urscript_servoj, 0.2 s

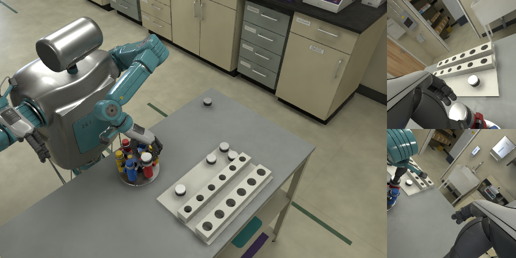R joints 144 77 -59 132 115 -115 60, 300 -314 322, 0 0 -100, 100 -1 0, 96, tips 15 -12 123, 21 106 124, 4 106 125. L joints 136 -6 -105 92 92 -94 126, 480 -46 151, 1 0 -100, -84 -55 -1, 41, tips 15 -19 124, 22 -74 125, 4 -75 125. Torso joints 209. Base. Camera 1035 -568 1016, -40 59 -70, 83 56 1
servoj([2.5094, 1.3488, -1.0284, 2.2959, 2.0138, -2.0115, 1.0555]) # right
rq_move(0) # right
set_thumb([0.015, -0.012, 0.123]) # right
set_index([0.021, 0.106, 0.124]) # right
set_middle([0.004, 0.106, 0.125]) # right
servoj([2.3663, -0.1116, -1.8369, 1.6048, 1.6080, -1.6374, 2.1914]) # left
rq_move(147) # left
set_thumb([0.015, -0.019, 0.124]) # left
set_index([0.022, -0.074, 0.125]) # left
set_middle([0.004, -0.075, 0.125]) # left
set_torso([0.209])
set_base([0.000, 0.000, 0.0000])

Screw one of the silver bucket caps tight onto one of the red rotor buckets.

servoj([2.5074, 1.3505, -1.0288, 2.2987, 2.0138, -2.0092, 1.0561]) # right
servoj([2.2266, -0.2180, -1.7606, 1.3556, 1.6554, -1.9231, 2.4483]) # left
rq_move(154) # left
set_thumb([0.015, -0.021, 0.124]) # left
set_index([0.022, -0.072, 0.125]) # left
set_middle([0.004, -0.072, 0.125]) # left
set_base([0.000, 0.000, -0.0001])
